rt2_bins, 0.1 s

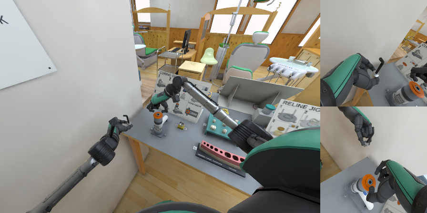R 505 -170 185, 0 -1 -100, 43 90 -1, 23, tips 16 20 107, 17 73 108, 6 43 74, -10 40 66, -22 39 59. L 480 1 179, 44 -70 -57, -85 -53 -1, 8, tips 15 -31 124, 15 -64 125, 6 -45 63, -10 -43 56, -22 -42 51. Base. Head -20 40. Camera 86 -29 612, 71 -26 -65, -34 -94 0

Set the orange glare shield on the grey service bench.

0 127 128 123 128 128 128 193 128 128 128 128 128 128 128 128 128 128 128 128 128 128 128 128 128 128 128 128 128 255 128 130 128 128 126 128 128 128 128 128 128 128 128 128 128 128 128 128 128 128
